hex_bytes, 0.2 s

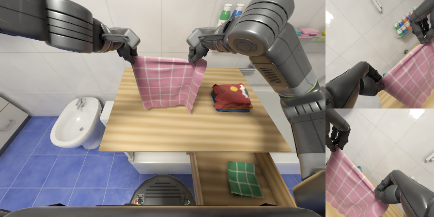R 105 228 392, -9 94 33, -25 -34 91, 0, tips 14 42 124, 22 49 125, 4 48 127, -13 47 121, -28 49 109. L -105 228 391, 8 94 33, -24 34 -91, 0, tips 14 -40 125, 21 -52 126, 4 -51 126, -12 -47 121, -28 -49 110. Base. Head 0 50. Camera 1366, 0 80 61, 100 0 0

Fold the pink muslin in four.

7F67B386F81181979EFFF80080080080080080080080080080080080080080080082484C8697E28067FDFFF800800800800800800800800800800800800800800800800800800800800
